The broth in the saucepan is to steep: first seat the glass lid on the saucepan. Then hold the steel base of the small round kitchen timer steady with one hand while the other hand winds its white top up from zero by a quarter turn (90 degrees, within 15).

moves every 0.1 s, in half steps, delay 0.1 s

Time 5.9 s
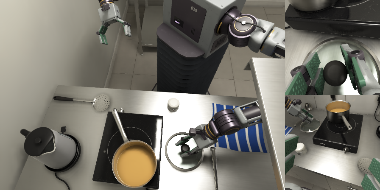C559 R459641409521557420405530497112e438661540 L531698299441578479466500594039e657629344

R501498504 L494392500499504501500
L487388498500506500500
L476392494500508500500
L457402488499510501500
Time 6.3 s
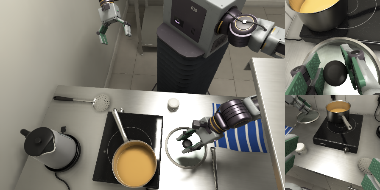C559 R459641410521557420405530497112e438661540 L530676299441578480469500595039e658628345

L439414482499510501500
L422438476500508500500
L409460473499508501500
L403476472499510501500e399528440
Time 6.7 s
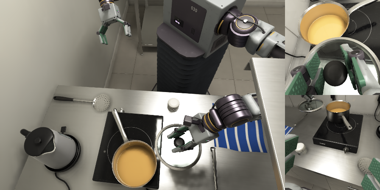C559 R459641409521557420405530497112e438661540 L517659295440578485476500597039e645633334

L403488472499508501500e395520448
L403496472499508501500
L403502472499508501500
L411506475499506501500
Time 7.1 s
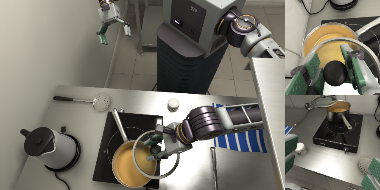C559 R459641409521557420405530497112e438661540 L492657286438578491484499599039e617639321

L428510479496506501500
L450512486
L471510491499500501500
L489506497
